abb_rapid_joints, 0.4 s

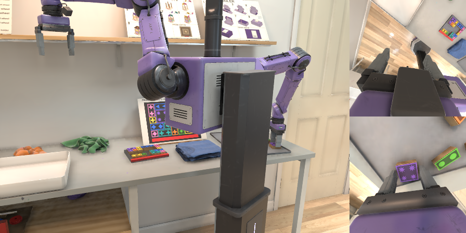R joints 57 126 61 100 99 39 -100, 65 -645 33, 0 0 -100, 75 -66 0, 60. L joints 159 -16 -48 83 63 -114 -6, 442 408 539, 0 0 -100, 0 -100 0, 94. Torso joints 830. Base. Camera -539 753 526, 70 -67 -23, -69 -72 0
T_ROB_R: MoveAbsJ [57.0,125.9,61.4,100.1,98.6,39.0,-99.8], vmax, fine, tool0;
T_ROB_R: g_MoveTo 60.4;
T_ROB_L: MoveAbsJ [158.8,-15.6,-48.4,83.5,63.3,-113.6,-5.9], vmax, fine, tool0;
T_ROB_L: g_MoveTo 94.0;
Set_torso [830.3];
Set_base [0.0,0.0,0.0];

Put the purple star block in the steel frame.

T_ROB_R: MoveAbsJ [57.1,125.8,61.3,100.0,98.6,39.0,-99.8], vmax, fine, tool0;
T_ROB_R: g_MoveTo 53.4;
